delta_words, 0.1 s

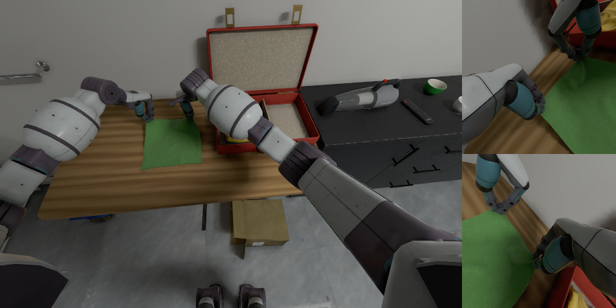R -194 645 655, 1 100 -1, -50 1 86, 0, tips 21 42 153, 30 61 154, 6 58 153. L -374 645 636, 0 100 -1, -34 -1 -94, 0, tips 22 -45 152, 30 -58 153, 6 -59 154. Base. Head 0 56. Camera 728, 0 83 56, 100 0 0

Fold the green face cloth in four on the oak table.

R down 12 away 6 tipaway 0t502513496i499492497m501497499 L left 1 down 12 away 6 tipaway 0 open 1t501490497i499506497m500504497 B500500500
